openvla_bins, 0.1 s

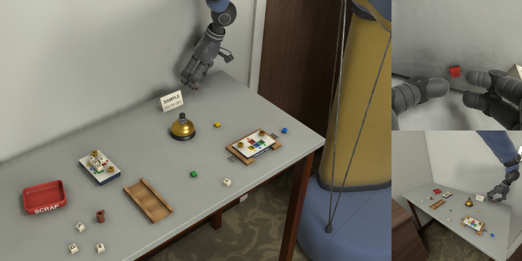R -7 -160 1593, -34 71 62, -47 44 -77, 18, tips 0 -21 159, 15 20 160, -15 19 160. Camera 919, 0 -77 -64

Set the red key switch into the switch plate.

128 131 130 128 128 128 29 128 128 128 128 128 128 128 128 128
